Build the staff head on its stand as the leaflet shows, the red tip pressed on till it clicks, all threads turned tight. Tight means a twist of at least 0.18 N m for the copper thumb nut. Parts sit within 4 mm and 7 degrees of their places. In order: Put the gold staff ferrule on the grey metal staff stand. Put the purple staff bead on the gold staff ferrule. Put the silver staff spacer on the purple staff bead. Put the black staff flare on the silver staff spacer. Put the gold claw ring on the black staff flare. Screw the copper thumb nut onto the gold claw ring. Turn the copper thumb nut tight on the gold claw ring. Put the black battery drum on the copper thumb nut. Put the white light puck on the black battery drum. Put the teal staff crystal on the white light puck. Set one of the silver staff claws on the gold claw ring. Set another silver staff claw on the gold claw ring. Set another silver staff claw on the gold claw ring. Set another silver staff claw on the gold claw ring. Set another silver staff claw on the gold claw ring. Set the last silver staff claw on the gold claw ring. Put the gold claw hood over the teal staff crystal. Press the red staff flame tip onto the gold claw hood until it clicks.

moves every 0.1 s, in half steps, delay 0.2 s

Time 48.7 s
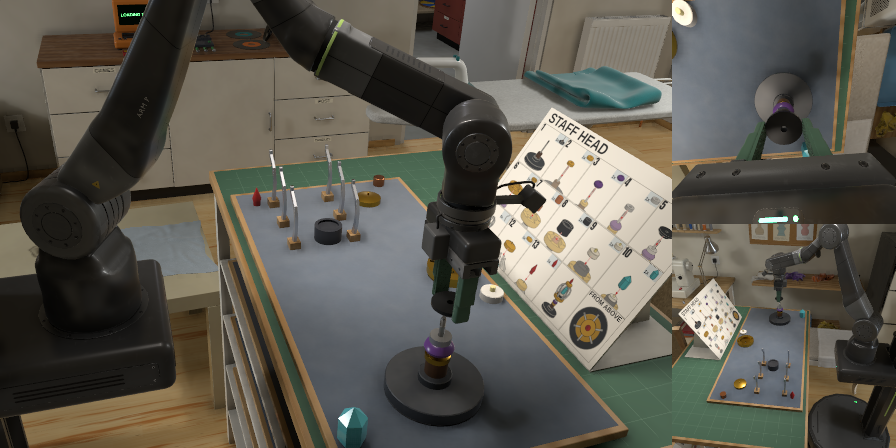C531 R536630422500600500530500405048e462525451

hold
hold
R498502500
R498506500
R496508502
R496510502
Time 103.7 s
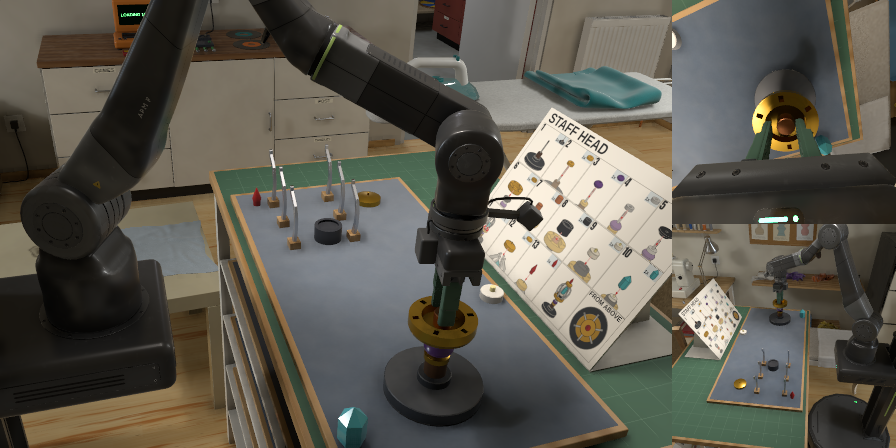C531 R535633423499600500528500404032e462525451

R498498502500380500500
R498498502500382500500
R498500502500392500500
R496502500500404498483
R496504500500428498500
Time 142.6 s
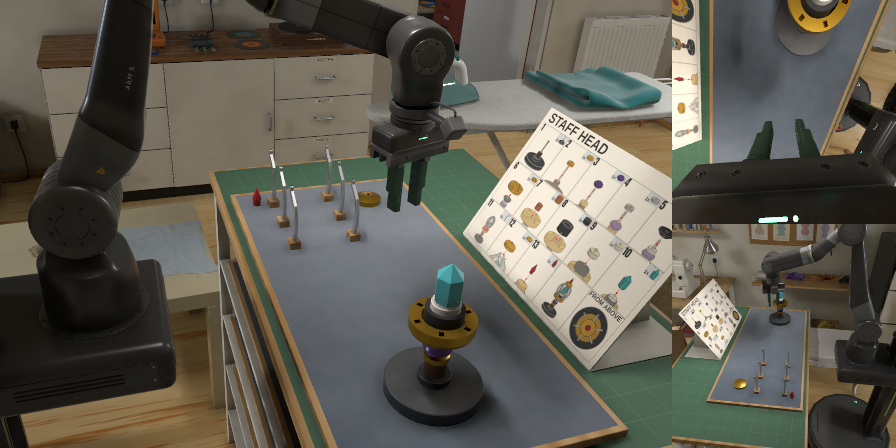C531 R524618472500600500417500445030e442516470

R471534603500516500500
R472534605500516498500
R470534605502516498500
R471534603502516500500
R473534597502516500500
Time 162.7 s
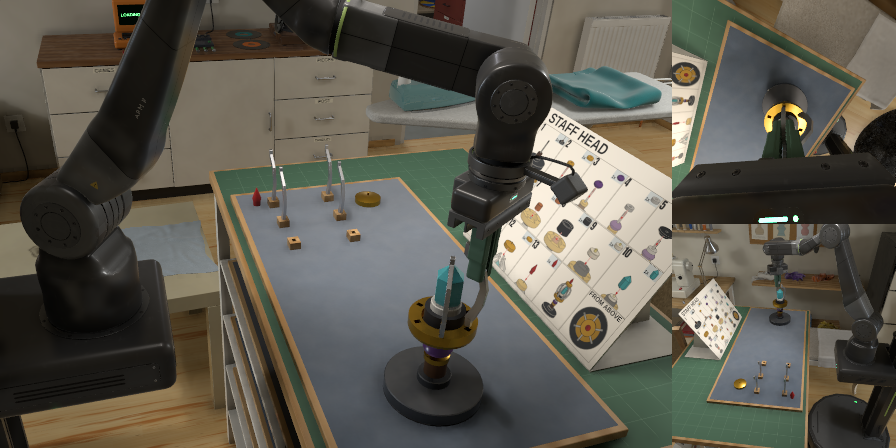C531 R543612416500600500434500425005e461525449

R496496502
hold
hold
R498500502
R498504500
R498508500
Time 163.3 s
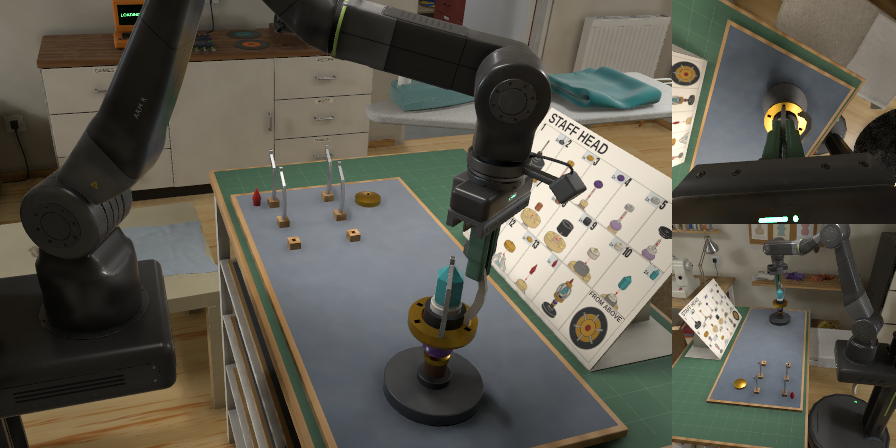C531 R543612416500600500434500425005e461525449

R498510500
R498508500
R496508502
R496508502
R496508502
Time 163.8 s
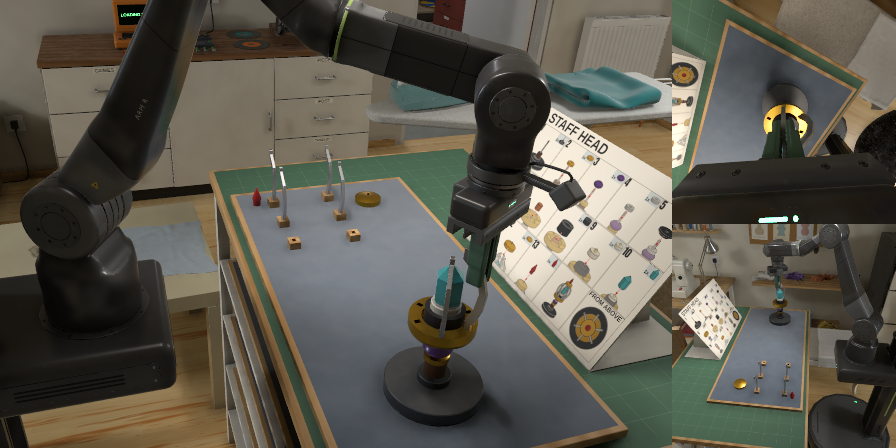C531 R543614416500600500434500425005e462525449

R496508502
R496508502
R498506502
R498504502
hold
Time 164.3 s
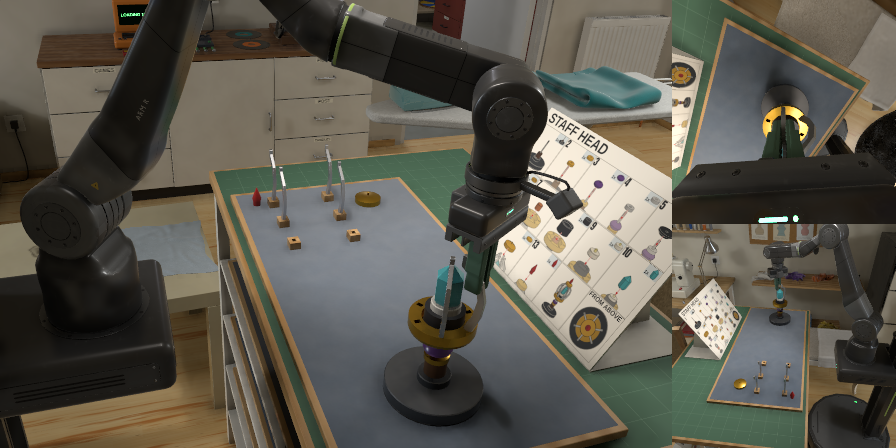C531 R543617416500600500434500425005e462526448

hold
R498498502
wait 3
R498498500500500500513
hold
hold
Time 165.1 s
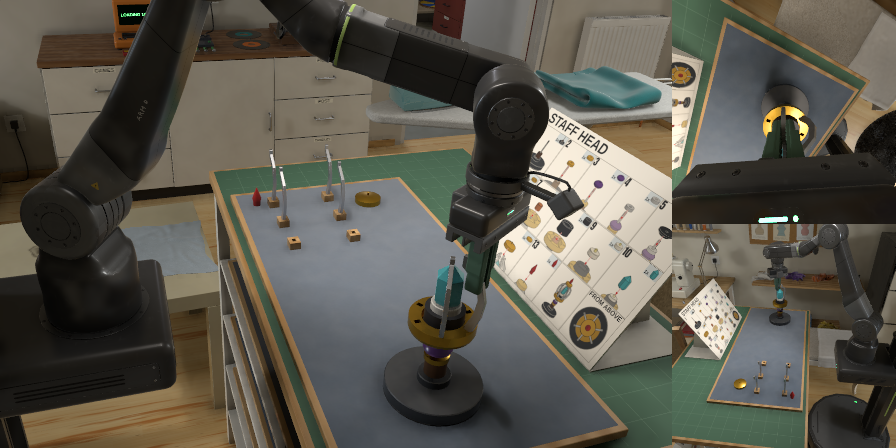C531 R543617416500600500434500425005e463526448

R496498502
hold
hold
hold
hold
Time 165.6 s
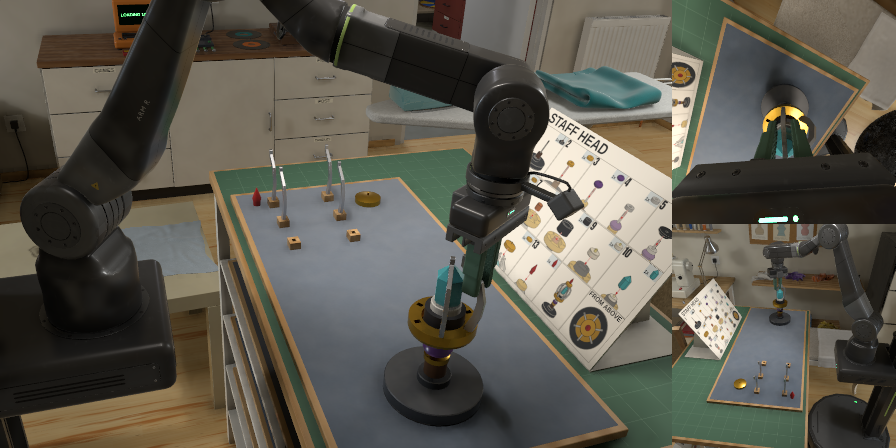C531 R543617416500600500434500425018e463526448

R496480502
R496460502
R496430506
R493414512
R488420531500504500500
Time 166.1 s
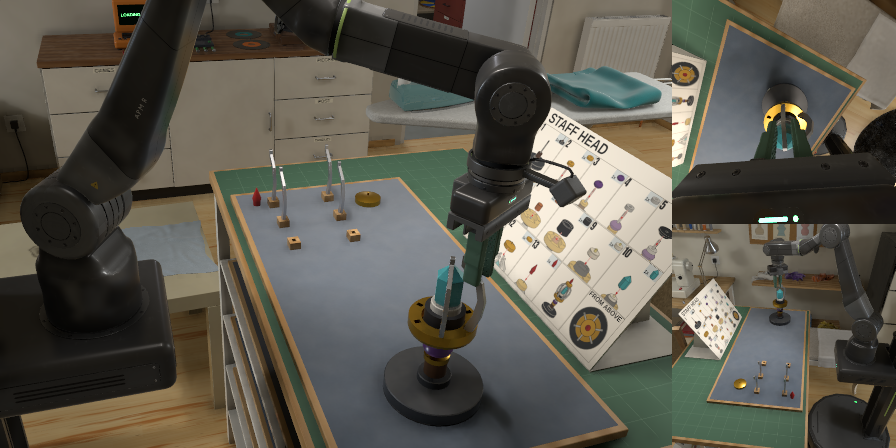C531 R543611416500600500434500425018e461525449

R481444551500506500512
R474478577500508500500
R469506594500512500500
R467522602500512500500
R467528600500512500500
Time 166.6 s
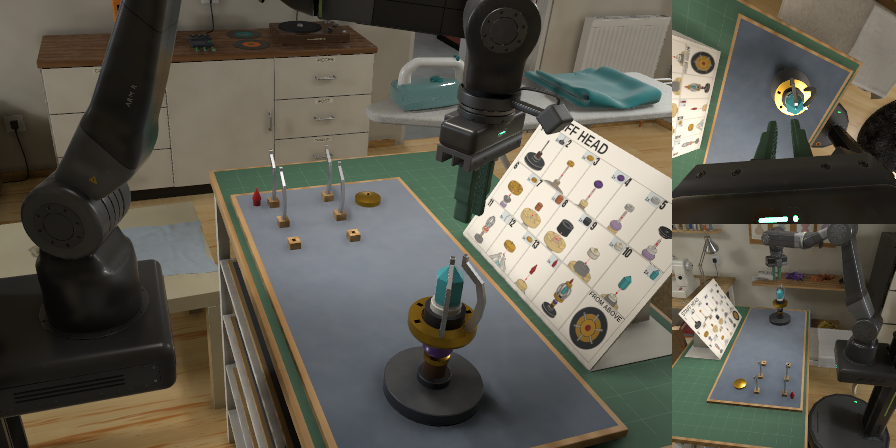C531 R538598432500600500429500429030e451519456

R465532600500512500500
R465534602500512500500
R465532602500512500500
R467532600502512500500
R467532600502512500500
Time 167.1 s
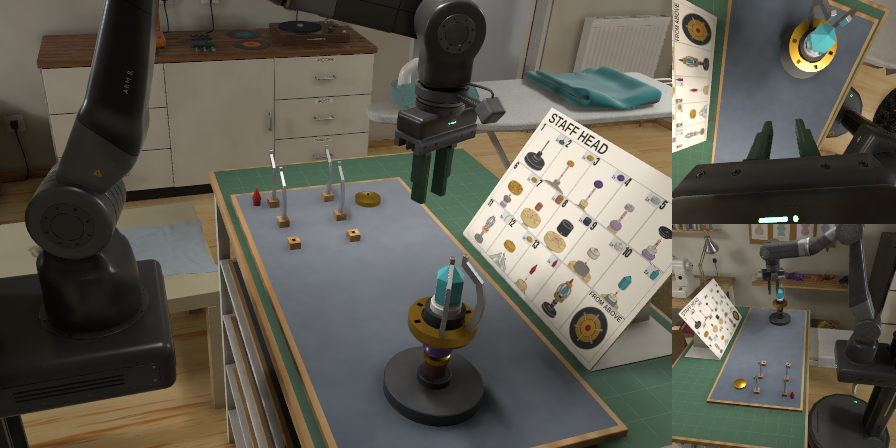C531 R531606456500600499422499437030e444516463

R467532600502512500500
R467530600500512498500
R467532600500512498500
R467532600502512500500
R467532598502512500500
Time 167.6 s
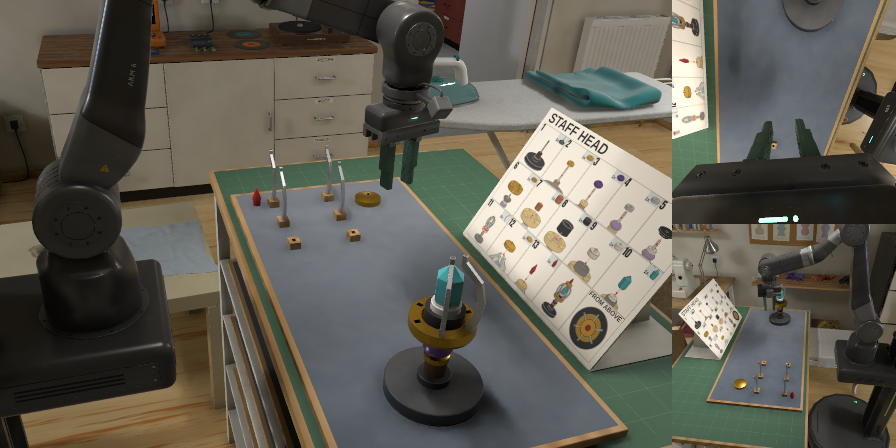C531 R523615483500600499416500446030e440515471

R467532598502512500500
R467532600502512500500
R467532600502512500500
R467532600500512500500
R467532600500512500500
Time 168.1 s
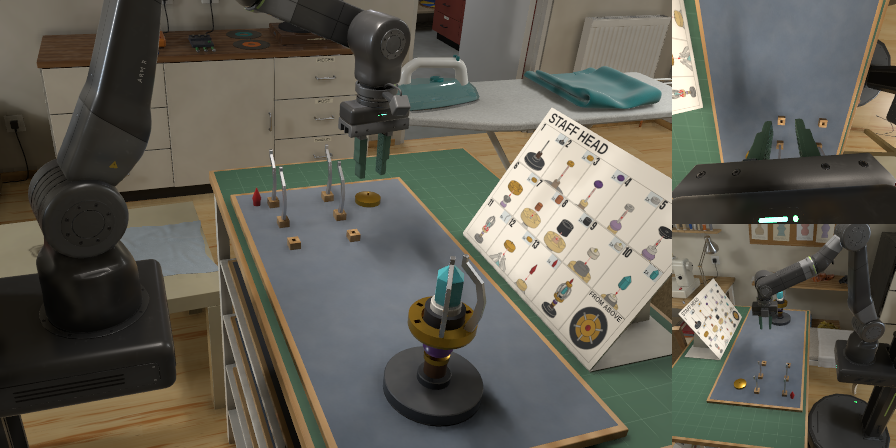C531 R514624511500600500410500456030e440517481

R469532598502512500500
R469532593502512500500
R472532585502510500500
R479530563502508500500
R486524539
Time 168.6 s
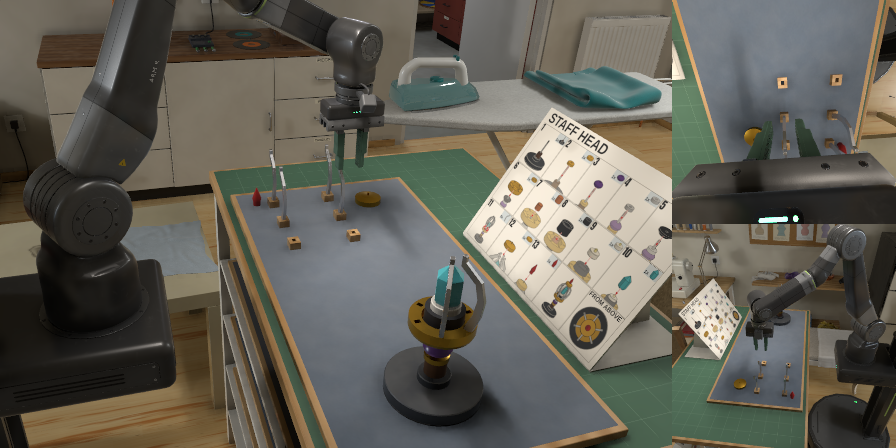C531 R506634539500600499405500467030e442522497

R493512516502502500500
hold
hold
hold
R498498498
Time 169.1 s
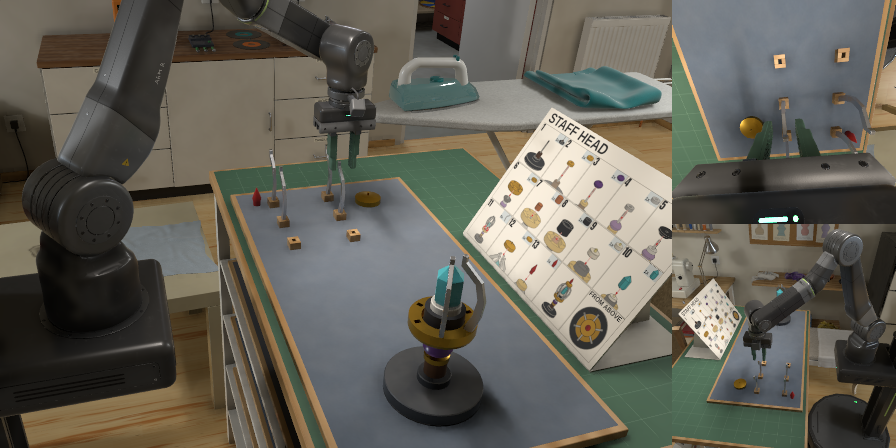C531 R504637545500600500405500470030e443524501

R498498496
hold
R500498496
hold
hold
hold
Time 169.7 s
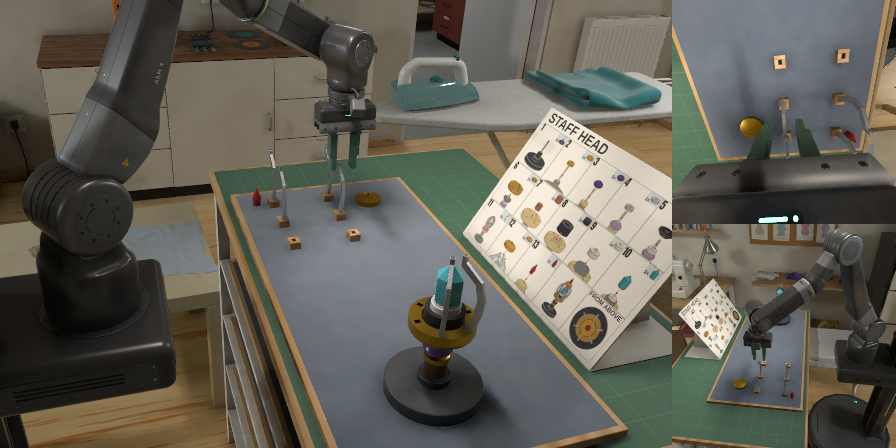C531 R504637544500600500405500470030e443524501

R498508498
R498520498
R498532498
R498534498
R498530498
R498520498
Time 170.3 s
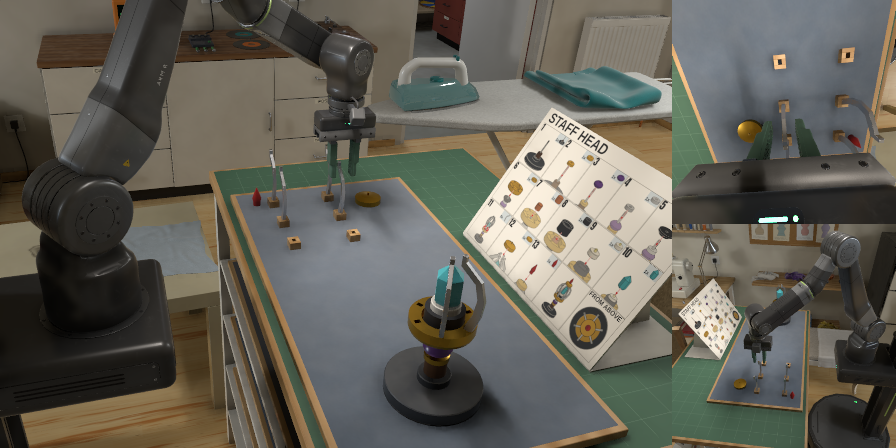C531 R504642544500600500405500470030e444525503

hold
R498502498
R498500498500500500470
hold
hold
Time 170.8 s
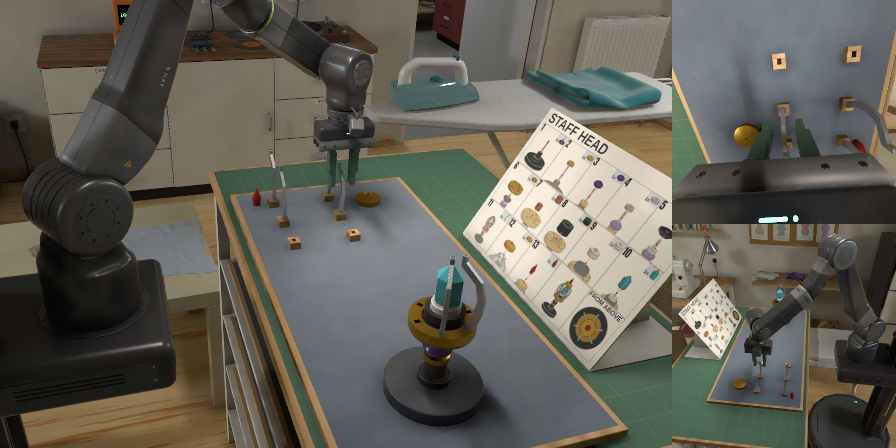C531 R504646544500600500405500470030e446527505

hold
hold
hold
hold
hold
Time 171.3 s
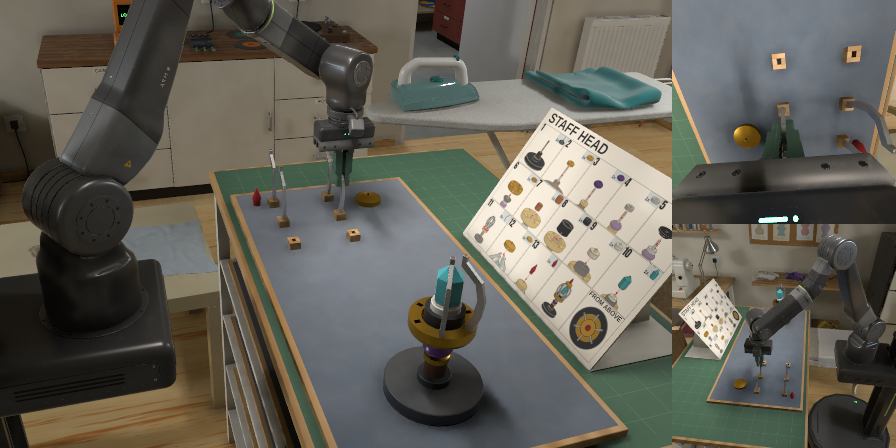C531 R504646544500600500405500470005e446527505

R498484498
R498468498
R498450498
R500438494500502500500
R503438476500508500500
R506446454500516500500
R512456425500524500500
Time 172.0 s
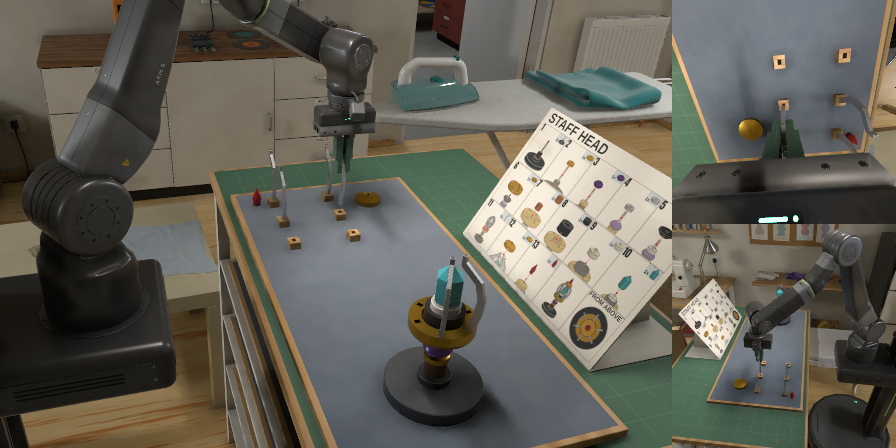C531 R504637544500600500405500470005e443524501

R517462403500532500500
R520468393500538500500
R520472393498538500500
R520472393498538500500
R520472393498538500500
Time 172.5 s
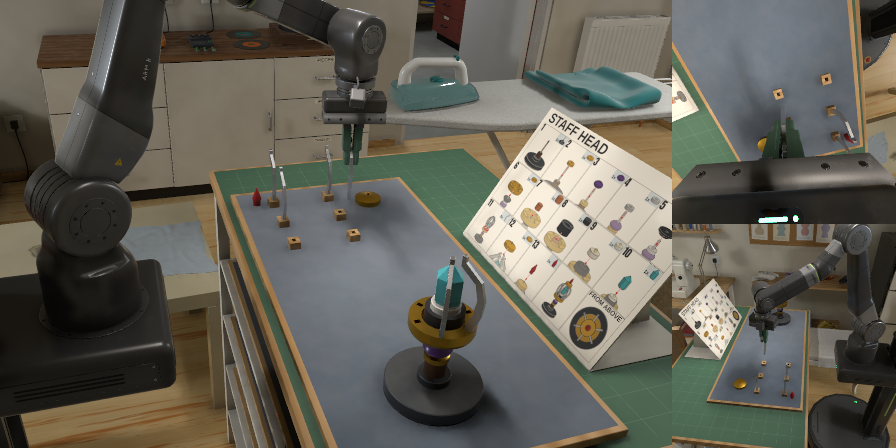C531 R508626524500600501400500494005e439518487

R518472393498538500500
R518472393498538500500
R520472393500538498500
R520472393500536500500
R520474393498536500500
